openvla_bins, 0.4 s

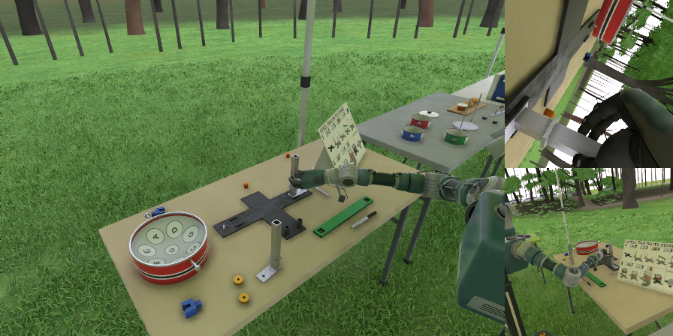R 182 46 1300, -57 -16 81, -80 33 -50, 17, tips 15 28 125, 24 61 125, 6 61 125, -10 43 56, -22 42 51. Base. Camera 822, -1 -85 -52

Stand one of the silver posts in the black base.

128 128 127 128 128 128 50 127 116 131 129 133 129 129 134 130 128 128 128 128 128 128 128 128 128
